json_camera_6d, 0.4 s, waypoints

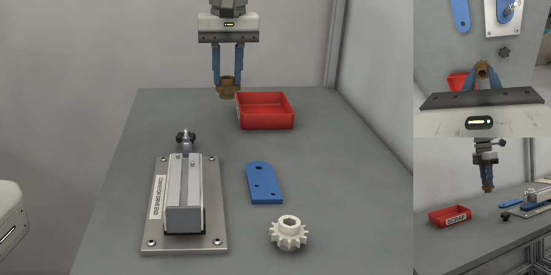R 40 -117 822, 1 90 43, -100 1 -2, 29. Camera 397, -1 -90 -43
{"arm": {"position": [0.040, -0.117, 0.822], "rotation": [0.021, 0.429, -0.903, -1.000, 0.014, -0.017], "gripper": 0.029}}

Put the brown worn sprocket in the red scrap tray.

{"arm": {"position": [0.121, -0.133, 0.964], "rotation": [0.021, 0.433, -0.901, -1.000, 0.018, -0.015], "gripper": 0.000}}
